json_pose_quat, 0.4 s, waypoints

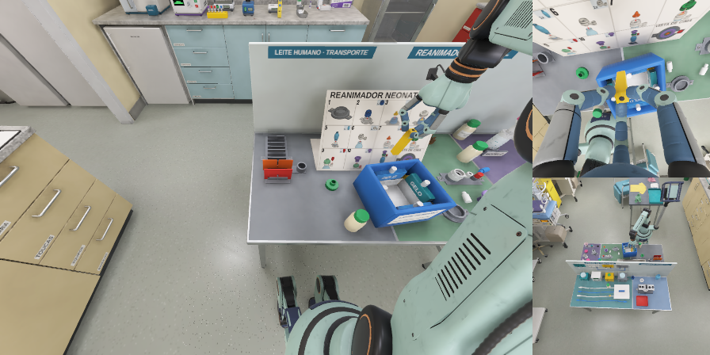R 436 -237 252, 0 0 -100, -66 -75 -1, 17, tips 0 -18 145, 14 8 145, -13 8 145. Base. Head -3 55. Camera 51 206 593, 57 -3 -82, -5 -100 0
{"arm": {"position": [0.436, -0.237, 0.252], "rotation": [0.002, -0.936, 0.352, -0.002], "gripper": 0.017, "thumb": [0.000, -0.018, 0.145], "index": [0.014, 0.008, 0.145], "middle": [-0.013, 0.008, 0.145]}, "base": [0.000, 0.000, 0.000], "head": [-0.050, 0.958]}

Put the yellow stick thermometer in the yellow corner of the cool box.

{"arm": {"position": [0.415, -0.330, 0.237], "rotation": [-0.003, -0.942, 0.336, -0.003], "gripper": 0.002, "thumb": [0.000, 0.003, 0.134], "index": [-0.009, -0.007, 0.129], "middle": [0.010, -0.006, 0.128]}}
